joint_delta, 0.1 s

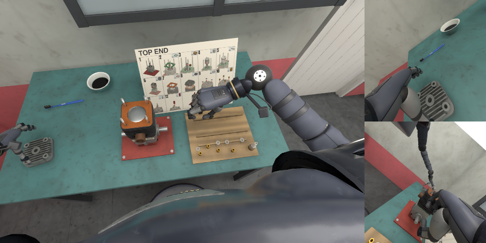R joints 1 43 -13 117 98 -72 -65, 360 -142 215, 0 42 -91, 1 91 42, 16, tips 17 25 107, 17 69 108, 6 43 74, -10 40 66, -21 39 59. L joints 18 70 -47 81 63 -23 15, 497 500 71, 1 -2 -100, -100 -1 -1, 96, tips 15 26 115, 21 -120 116, 4 -120 117, -12 -121 113, -28 -116 93. Torso joints 769. Base. Head -16 63. Camera 111 -17 732, 43 -12 -89, -27 -96 0

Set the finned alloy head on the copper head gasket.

R500500500499500500500500t501500500i500500500m500500500l500500500 L490482505465466502535500t500499500i500499500m500500500r500499500l500500499 B500500500 E500500
